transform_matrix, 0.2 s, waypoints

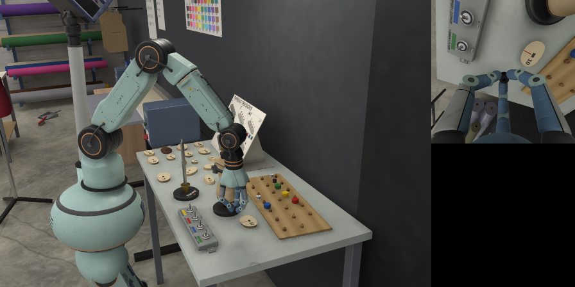R 371 -303 109, 0 0 -100, 99 -11 0, 12, tips 0 -12 146, 13 8 146, -13 7 146. Base. Camera -75 -1384 782, 32 88 -35, 93 -35 -5
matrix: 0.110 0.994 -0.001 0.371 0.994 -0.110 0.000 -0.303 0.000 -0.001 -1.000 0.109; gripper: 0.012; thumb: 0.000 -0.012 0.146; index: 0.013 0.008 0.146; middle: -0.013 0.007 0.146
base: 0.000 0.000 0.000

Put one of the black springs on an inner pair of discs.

matrix: 0.059 0.998 -0.006 0.330 0.998 -0.059 -0.001 -0.270 -0.001 -0.006 -1.000 0.105; gripper: 0.000; thumb: 0.000 0.000 0.140; index: -0.002 -0.002 0.137; middle: 0.003 -0.001 0.137
